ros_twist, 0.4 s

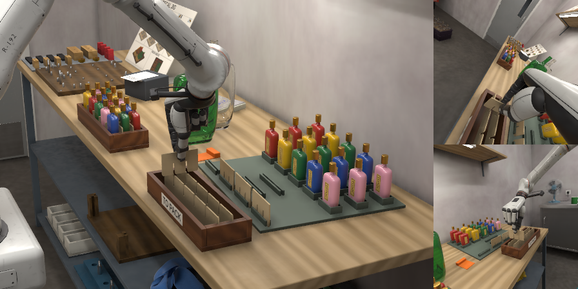R 607 299 126, 2 10 -99, 14 99 10, 0, tips 21 57 176, 24 76 178, 9 64 89, -14 61 80, -31 59 72. Base. Camera -34 -1171 742, 42 84 -35, 89 -45 0

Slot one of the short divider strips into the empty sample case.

twist: {linear: {x: 0.000, y: 0.000, z: -0.064}, angular: {x: 0.00, y: 0.00, z: 0.00}}
gripper: {position: 0.000}
thumb: {thumb_x: 0.000, thumb_y: 0.000, thumb_z: 0.000}
index: {index_x: 0.000, index_y: 0.000, index_z: 0.000}
middle: {middle_x: 0.000, middle_y: 0.000, middle_z: 0.000}
ring: {ring_x: 0.000, ring_y: 0.000, ring_z: 0.000}
little: {little_x: 0.000, little_y: 0.000, little_z: 0.000}
cmd_vel: {linear: {x: 0.000, y: 0.000}, angular: {z: 0.000}}
